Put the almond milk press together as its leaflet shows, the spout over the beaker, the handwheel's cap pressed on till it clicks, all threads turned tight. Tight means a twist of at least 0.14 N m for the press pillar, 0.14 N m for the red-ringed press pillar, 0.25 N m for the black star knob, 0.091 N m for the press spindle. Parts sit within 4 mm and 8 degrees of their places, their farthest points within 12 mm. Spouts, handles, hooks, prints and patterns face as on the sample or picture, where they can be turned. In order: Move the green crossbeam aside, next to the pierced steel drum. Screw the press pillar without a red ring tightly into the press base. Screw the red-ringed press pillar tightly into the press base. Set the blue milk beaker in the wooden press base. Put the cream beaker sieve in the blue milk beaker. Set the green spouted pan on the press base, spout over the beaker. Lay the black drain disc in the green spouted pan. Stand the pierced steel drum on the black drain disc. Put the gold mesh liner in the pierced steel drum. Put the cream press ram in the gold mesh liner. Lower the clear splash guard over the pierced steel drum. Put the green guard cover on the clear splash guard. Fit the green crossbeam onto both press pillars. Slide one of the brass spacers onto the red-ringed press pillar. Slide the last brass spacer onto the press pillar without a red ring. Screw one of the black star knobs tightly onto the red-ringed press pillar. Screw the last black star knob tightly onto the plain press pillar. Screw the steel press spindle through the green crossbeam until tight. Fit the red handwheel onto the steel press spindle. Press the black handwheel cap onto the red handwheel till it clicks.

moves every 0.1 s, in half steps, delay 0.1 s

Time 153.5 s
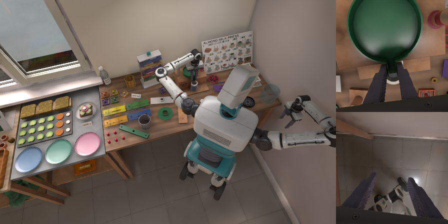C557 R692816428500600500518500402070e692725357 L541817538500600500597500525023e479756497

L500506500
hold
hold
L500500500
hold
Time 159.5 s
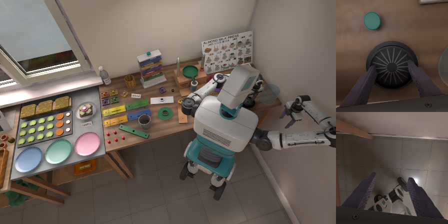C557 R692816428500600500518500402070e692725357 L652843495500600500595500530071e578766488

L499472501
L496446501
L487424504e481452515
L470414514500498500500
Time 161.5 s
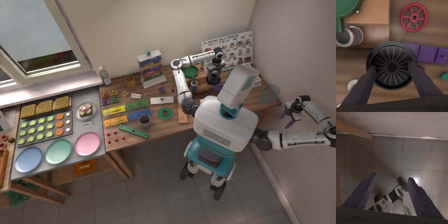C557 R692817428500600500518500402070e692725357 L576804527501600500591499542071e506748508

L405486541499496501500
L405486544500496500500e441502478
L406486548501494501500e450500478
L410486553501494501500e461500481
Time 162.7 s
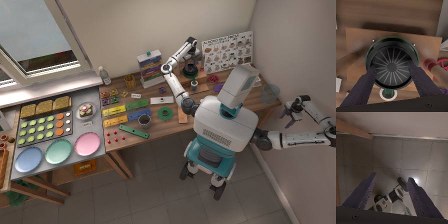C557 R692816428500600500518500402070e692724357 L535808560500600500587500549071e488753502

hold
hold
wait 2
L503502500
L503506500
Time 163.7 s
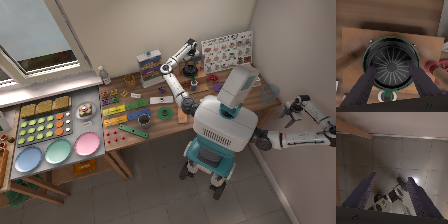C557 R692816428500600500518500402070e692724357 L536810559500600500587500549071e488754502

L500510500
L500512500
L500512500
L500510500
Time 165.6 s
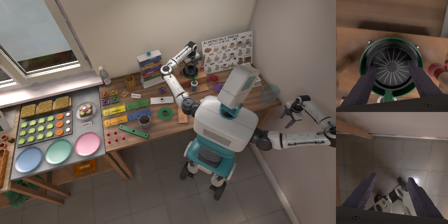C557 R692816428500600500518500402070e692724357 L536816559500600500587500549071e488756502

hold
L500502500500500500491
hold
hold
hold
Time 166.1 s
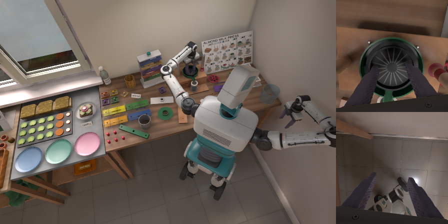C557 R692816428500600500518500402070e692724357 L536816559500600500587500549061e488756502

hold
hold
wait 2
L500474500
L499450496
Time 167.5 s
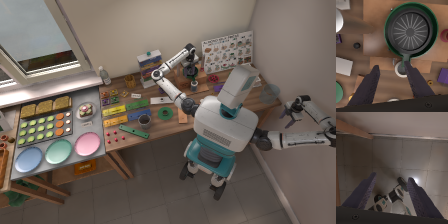C557 R692816428500600500518500402070e692724357 L530802534500600501589499546055e472756491

L447552445497502500500
L445562469
L452556489497502500500
L467542500
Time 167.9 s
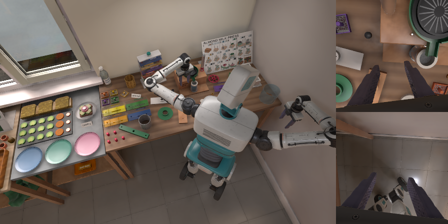C557 R692816428500600500518500402070e692724357 L519812522500600501589500545055e460761479

L483522502
hold
L500500500
hold
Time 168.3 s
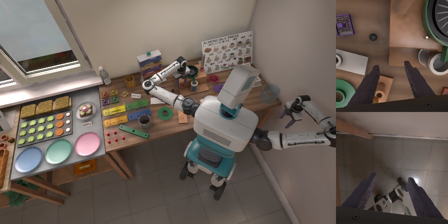C557 R692816428500600500518500402070e692724357 L515818522500600500590500545055e457762475

hold
B500500506
B499500517
B498500530
R499498501 L497500500 B497500541
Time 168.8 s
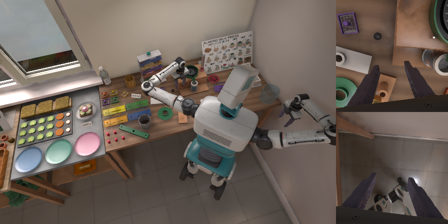C557 R691817432500600500521500402070e693724359 L511818520500600500588500548055e455762473

B496500551
R499500501 L499500499 B495500560
L499500499 B495500567
R499500501 B495499572
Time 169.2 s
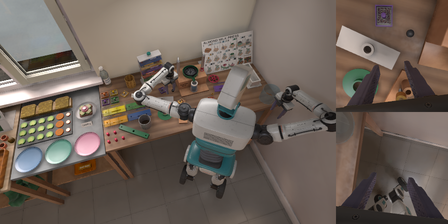C557 R681816450500600500537500407070e695724377 L489818507500600500579500561055e444762453

B494499575
B494500576
L499500499 B495500575
B495500572
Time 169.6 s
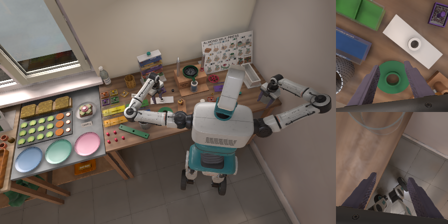C557 R664816472500600500557500418070e694724405 L463818484500600500563500578055e432762421

B495499567
B495499561
B496500552
L501500501 B497500542
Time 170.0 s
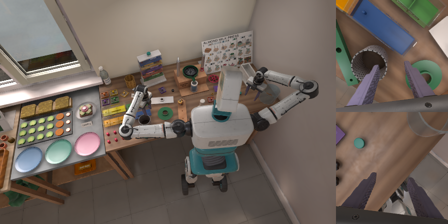C557 R645816488500600500572500431070e688724429 L446818459500600500546500589055e428762390

B498500530
R503500500 B499500518
R504500499 L501500501
L503500503
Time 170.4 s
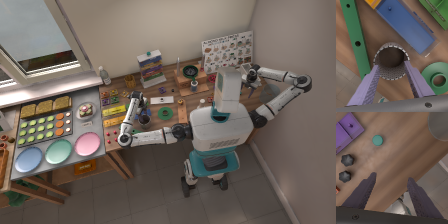C557 R636816493500600500578500437070e683724439 L441818449500600500539500592055e428762375

hold
L500500500
hold
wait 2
L499500499500502500540
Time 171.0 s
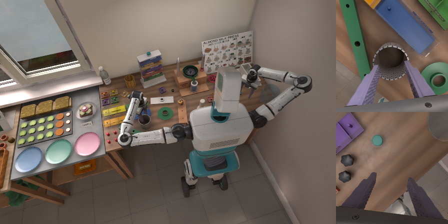C557 R637816493500600500577500437070e683724439 L441818449500600500539500592055e428762376

L499502496500502500540
L499514496500500500540
L499524499500500500540
L500518500500500500530
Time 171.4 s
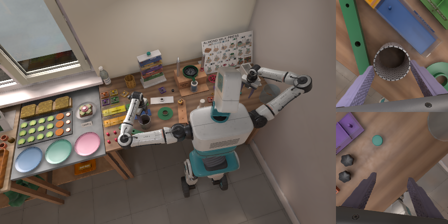C557 R637816493500600500577500437070e683724439 L441820448500600500540500592092e428762375

L500506500
hold
hold
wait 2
L500522500
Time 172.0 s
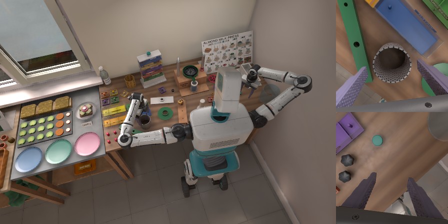C557 R637816493500600500577500437070e683724439 L441822449500600500540500592111e428762375

L500544500
L500550500
L500542500
L500524500
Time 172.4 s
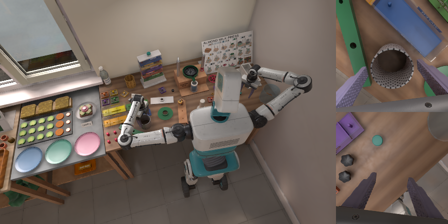C557 R637816493500600500577500437070e683724439 L441830449500600500540500592111e428762375

hold
hold
L500500500500500500476
hold
hold
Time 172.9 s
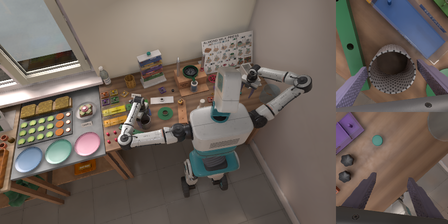C557 R637816493500600500577500437070e683724439 L441832449500600500540500592111e428762375

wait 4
L500500500500500500494
hold
hold
L500488500
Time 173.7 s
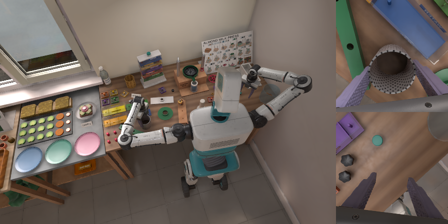C557 R637816493500600500577500437070e683724439 L441832449500600500540500592091e428762375

L501472501
L504448504
L508426509
L520418525
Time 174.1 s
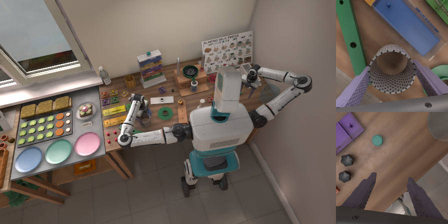C557 R637816493500600500577500437070e683724439 L442821450500600500540500592091e428762376

L535424544
L548444561
L558466572
L560484578e510478594
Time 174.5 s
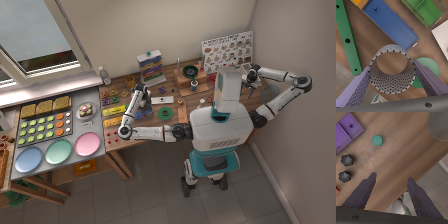C557 R637816493500600500577500437070e683724439 L450809460500600500540500592091e427760388

L559498573
L548504559
L534506542
L517502522
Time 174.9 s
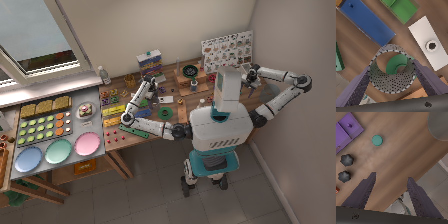C557 R637816493500600500577500437070e683724439 L462809475500600499540501592091e431756409

hold
hold
hold
B501500499
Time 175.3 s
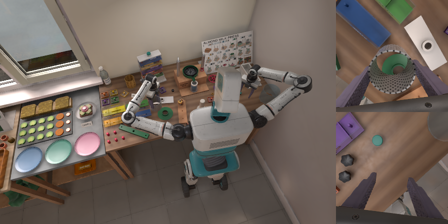C557 R637816493500600500577500437070e683724439 L463809476500600500540500592091e431756409

B508500489
B520500471
R503502503 L501502504499502501500 B531499455
L502504509 B537498447
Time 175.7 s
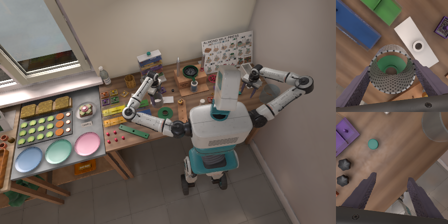C557 R644816494500600500572500431070e686725437 L469809491500600500547500588091e432756427

B536498449
B529499459
B516500478
R497498497 L496498496
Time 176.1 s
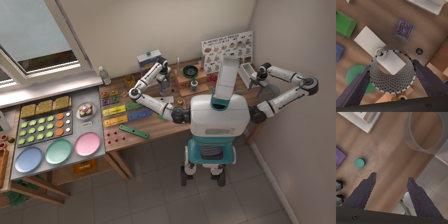C557 R656817497500600500563500423070e690725434 L482809515499600499558501582091e437756454

hold
hold
hold
L501500501
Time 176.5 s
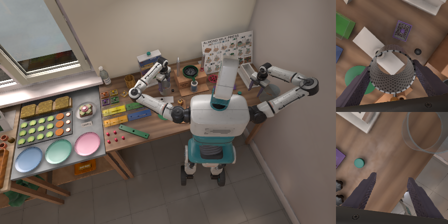C557 R655816496500600500564500423070e690725434 L481809514500600500557500582091e437756455

hold
hold
hold
L525488501
L554474502
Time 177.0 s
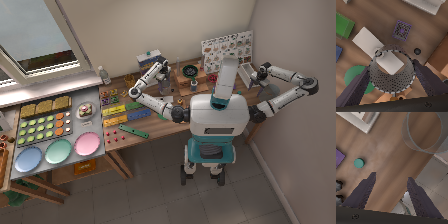C557 R655816496500600500563500423070e690725434 L482809514500600500557500582091e437756455

L579460503
L593452507
L599452513
L598454518e562464562
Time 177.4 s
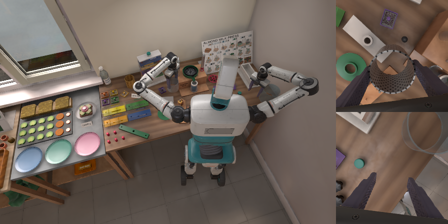C557 R656816496500600500563500423070e690724434 L500800515499600500558501582091e444752465

L596454528e571460560
L592458541e577456554
L584466556e582456547
L572472572e587466545
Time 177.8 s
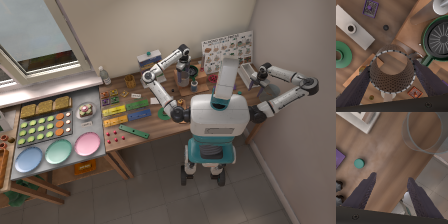C557 R656816496500600500563500423070e690724435 L521790522499600499558501582091e460744479

L556482590e589482541
L540492602
L527502603
L520510599
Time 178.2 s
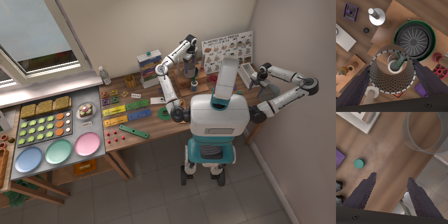C557 R656816496500600500563500423070e690724435 L533787545500600498558501582091e486739490

L515526584
L511544568
L505548544
L499540520503500500500
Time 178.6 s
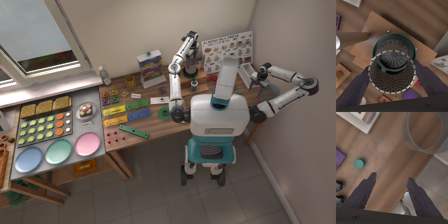C557 R656816496500600500563500423070e690724434 L536793558500600499557501582091e502742493

L495526507
hold
L499502499
hold
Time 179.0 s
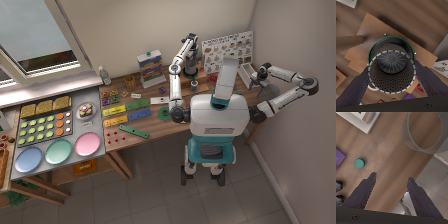C557 R656816496500600500563500423070e690724434 L536798559500600500557500582091e502745494

hold
hold
L500504500
L500508500
L500510500
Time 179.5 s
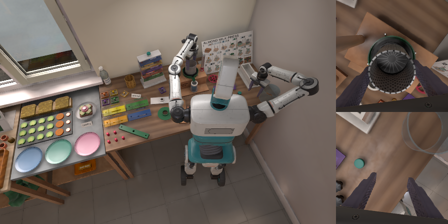C557 R656816496500600500563500423070e690724434 L536798559500600500558500582091e502745494

L500510500
L500510500
L500510500
L500510500
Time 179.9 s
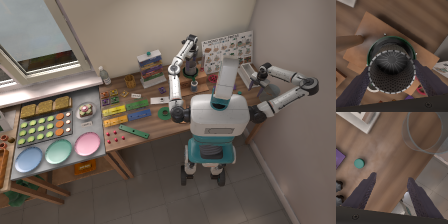C557 R656816496500600500563500423070e690724434 L536801559500600500557500582091e501747494

L500510500
L500510500
L500510500
hold
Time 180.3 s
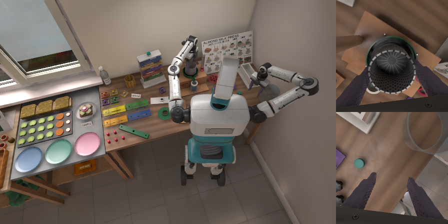C557 R656816496500600500563500423070e690724434 L536803559500600500557500582091e500748494

L500504500
hold
hold
L500502500500500500515
hold
L500500500
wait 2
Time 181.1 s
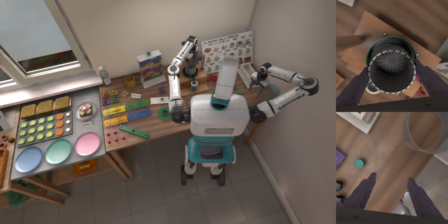C557 R656816496500600500563500423070e690724434 L536803559500600500557500582105e500748494

hold
hold
L500484500e504484496
L500466500
L501454499
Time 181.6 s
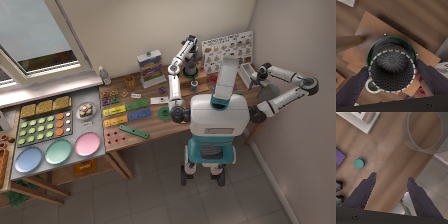C557 R655816496500600500563500423070e690725434 L536799559500600500557500582106e501745494

L500448497500500500496
L488436490501500501500
L474428475
L457430456503502503500
